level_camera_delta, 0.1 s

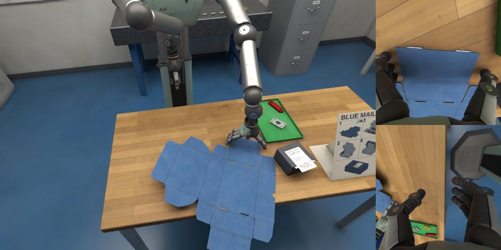R -97 705 999, 4 98 -20, -17 21 96, 54, tips 0 -37 145, 23 35 146, 0 35 147, -23 35 146. L 259 863 673, 1 100 0, 95 -1 -31, 126, tips 0 93 134, 23 -92 135, 0 -92 135, -23 -92 135. Base. Camera 869, -3 72 69, 100 4 0

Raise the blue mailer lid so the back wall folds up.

R500500500500500500501t500499500i500500500m500500500r500500500 L500500500t500489507i500509506m500509506r500509506 B500500500
